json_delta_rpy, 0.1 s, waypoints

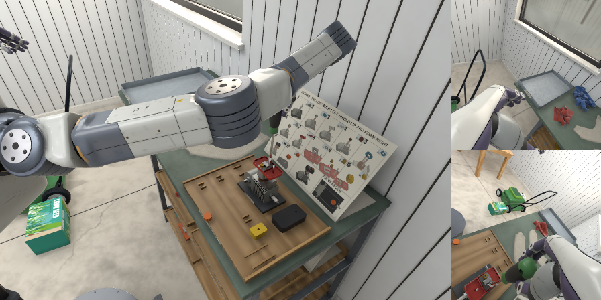R 447 -617 353, 0 0 -100, 36 93 0, 24, tips 14 27 124, 25 69 126, 6 63 124, -10 40 64, -21 39 57. L 518 273 437, 25 -72 -64, -91 -41 11, 96, tips 15 12 123, 21 -106 124, 4 -106 125, -13 -107 122, -28 -104 102. Camera -219 -630 739, 75 18 -63, 23 -97 0

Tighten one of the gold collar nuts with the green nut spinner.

{"right": {"position": {"x": -2.2, "y": -1.7, "z": -0.9}, "rotation": {"roll": -0.2, "pitch": 0.5, "yaw": -18.5}, "grip": 0.09, "thumb": {"thumb_x": 3.1, "thumb_y": 16.0, "thumb_z": -3.6}, "index": {"index_x": -2.4, "index_y": -12.5, "index_z": -3.1}, "middle": {"middle_x": 0.0, "middle_y": -2.3, "middle_z": -0.6}, "ring": {"ring_x": 0.0, "ring_y": 0.0, "ring_z": -3.0}, "little": {"little_x": 1.0, "little_y": 1.0, "little_z": -3.0}}, "left": {"position": {"x": 0.7, "y": -1.0, "z": 0.1}, "rotation": {"roll": 0.0, "pitch": 0.0, "yaw": 0.3}}}
